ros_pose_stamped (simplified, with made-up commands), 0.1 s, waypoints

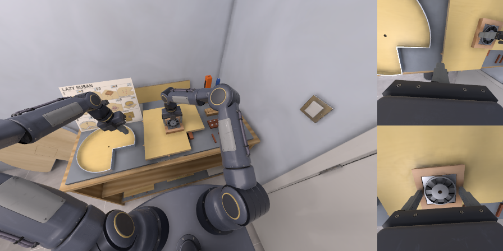R 585 -46 94, -1 0 -100, 2 -100 0, 94. L 495 210 200, 0 -26 -96, 2 -96 26, 0. Base. Head -14 52. Camera 47 -17 739, 60 -15 -79, -24 -97 0
right_pose: {position: {x: 0.5848, y: -0.0461, z: 0.0938}, orientation: {x: -1.000, y: -0.008, z: 0.003, w: 0.001}}
right_gripper: {position: 0.0938}
left_pose: {position: {x: 0.4948, y: 0.2101, z: 0.2004}, orientation: {x: 0.991, y: 0.009, z: -0.003, w: 0.133}}
left_gripper: {position: 0.0000}
base: {forward: 0.0000, left: 0.0000, turn_left: 0.000}
head: {pan: -0.243, tilt: 0.906}

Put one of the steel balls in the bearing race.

right_pose: {position: {x: 0.5824, y: -0.0558, z: 0.1138}, orientation: {x: -1.000, y: -0.003, z: -0.002, w: 0.000}}
left_pose: {position: {x: 0.4948, y: 0.2099, z: 0.2005}, orientation: {x: 0.991, y: 0.008, z: 0.000, w: 0.134}}
left_gripper: {position: 0.0003}
base: {forward: 0.0000, left: -0.0001, turn_left: 0.000}
head: {pan: -0.238, tilt: 0.907}
